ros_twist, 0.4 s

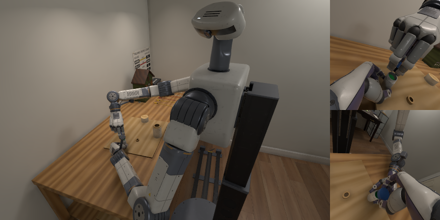R 541 84 114, 1 0 -100, -72 70 0, 29, tips 15 26 124, 23 69 125, 5 70 125, -10 41 57, -22 41 52. L 534 91 36, 15 -85 -50, -98 -17 1, 14, tips 15 -27 124, 15 -67 125, 7 -45 63, -10 -42 56, -22 -42 51. Base. Camera -70 616 711, 43 -75 -50, -87 -49 -1

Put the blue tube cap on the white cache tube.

right_twist: {linear: {x: -0.007, y: 0.002, z: -0.026}, angular: {x: 0.00, y: 0.00, z: 0.11}}
right_gripper: {position: 0.014}
right_thumb: {thumb_x: 0.000, thumb_y: 0.000, thumb_z: 0.000}
right_index: {index_x: 0.000, index_y: 0.000, index_z: 0.000}
right_middle: {middle_x: 0.000, middle_y: 0.000, middle_z: 0.000}
right_ring: {ring_x: 0.001, ring_y: 0.003, ring_z: -0.003}
right_little: {little_x: -0.001, little_y: 0.003, little_z: -0.002}
left_twist: {linear: {x: 0.000, y: 0.000, z: 0.000}, angular: {x: 0.00, y: 0.00, z: 0.00}}
left_gripper: {position: 0.000}
left_thumb: {thumb_x: 0.000, thumb_y: 0.000, thumb_z: 0.000}
left_index: {index_x: 0.000, index_y: 0.000, index_z: 0.000}
left_middle: {middle_x: 0.000, middle_y: 0.000, middle_z: 0.000}
left_ring: {ring_x: 0.000, ring_y: 0.000, ring_z: 0.000}
left_little: {little_x: 0.000, little_y: 0.000, little_z: 0.000}
cmd_vel: {linear: {x: 0.000, y: 0.000}, angular: {z: 0.000}}
